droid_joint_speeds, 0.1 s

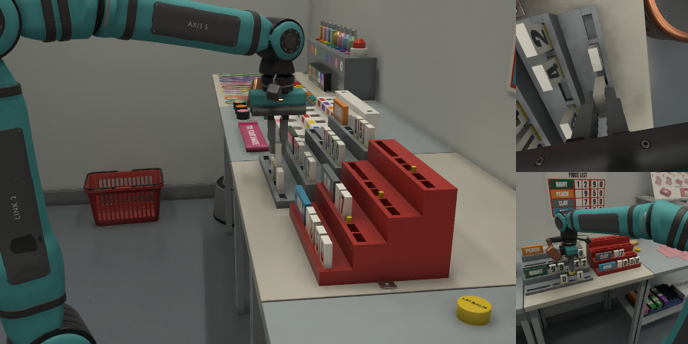R joints -43 -9 110 0 79 -64, 424 345 97, 0 0 -100, -95 -30 0, 11. Camera 624 -823 432, -19 93 -31, 98 20 -1

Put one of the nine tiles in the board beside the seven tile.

[0.35, -0.07, -0.16, 0.00, 0.23, -0.35, 1.00]
